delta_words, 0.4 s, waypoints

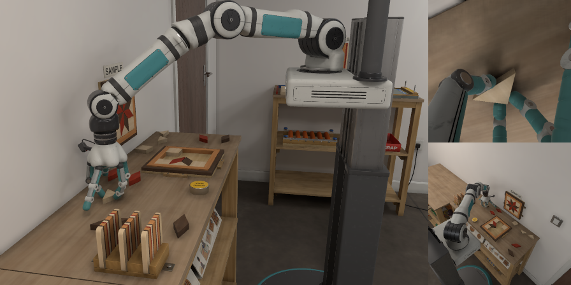R -292 445 955, 0 100 0, 100 0 7, 26, tips 0 -22 147, 113 -37 129, 12 17 147, -12 17 147, -112 -36 130. Base. Camera 465, 0 30 95, 100 0 0

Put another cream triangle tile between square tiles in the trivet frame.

R right 1 up 8 away 1 close 16t500506497i492503506m497496497r503496497l508502507 B500500500
